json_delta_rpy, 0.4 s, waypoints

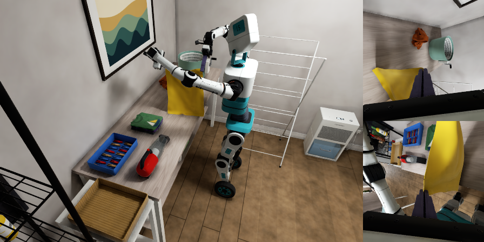R 309 86 414, -1 67 -75, 5 -74 -67, 2. L 594 106 411, 1 -75 -66, 1 -66 75, 2. Base. Camera -75 1512 1111, 28 -73 -62, -93 -36 0

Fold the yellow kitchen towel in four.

{"right": {"position": {"x": 4.1, "y": 43.5, "z": 20.5}, "rotation": {"roll": 4.3, "pitch": 0.0, "yaw": 0.1}, "grip": 0.00}, "left": {"position": {"x": 3.3, "y": 44.5, "z": 20.0}, "rotation": {"roll": -1.3, "pitch": -0.2, "yaw": -0.3}, "grip": 0.00}, "base": {"forward": 0.1, "left": 0.0, "turn_left": 0.0}}
